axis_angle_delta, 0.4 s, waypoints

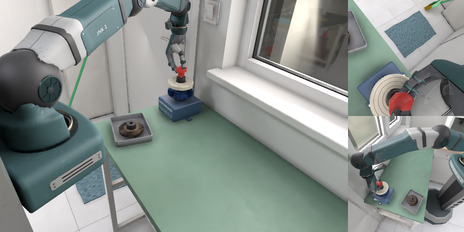R 699 112 213, -11 -59 -80, 15 78 -60, 26, tips 15 29 123, 21 69 125, 4 71 125. Camera -123 -455 625, 68 49 -55, 60 -80 3

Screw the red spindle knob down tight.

position: 0.1 -0.2 0.0; rotation: 0.00 0.00 -1.00 55.5; gripper: 1.1; thumb: 0.2 1.3 -0.3; index: -0.1 -1.2 -0.3; middle: 0.1 -0.7 -0.2
